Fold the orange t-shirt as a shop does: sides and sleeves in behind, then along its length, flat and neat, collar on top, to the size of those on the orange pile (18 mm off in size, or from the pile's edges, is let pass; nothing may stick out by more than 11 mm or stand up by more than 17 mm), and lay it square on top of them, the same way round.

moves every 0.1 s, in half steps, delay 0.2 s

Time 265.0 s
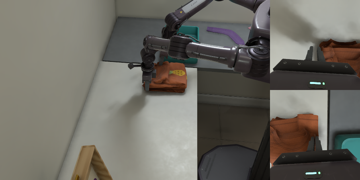C541 R533798647482598501510500600003e608692664 L513800595500600500509500600014e545694537

L504496518
L504498516
L503498513
L503498513
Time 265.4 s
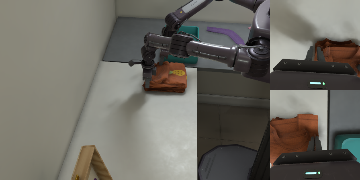C541 R533798647482598501510500600003e608692664 L513800600500600500509500600014e547695541

L503500513
L505500514
L503498511
hold
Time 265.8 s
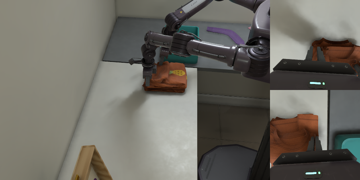C541 R533798647482598501510500600003e608692664 L514800603500600500509500600014e549696545

L502500501
hold
hold
hold
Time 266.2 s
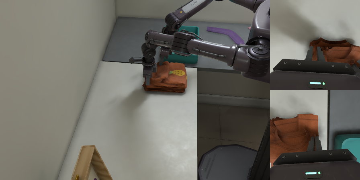C541 R533798647482598501510500600003e608692664 L514800605500600500509500600014e549697547

hold
hold
L501500496
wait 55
L502498486
L501498475
L499498473
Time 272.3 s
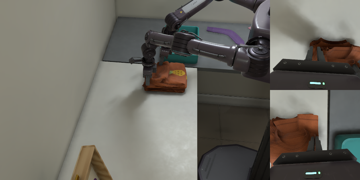C541 R533798647482598501510501600003e608692664 L514800605500600500509500600014e549697546

L499496475
L501496475
L501496475
L498484483
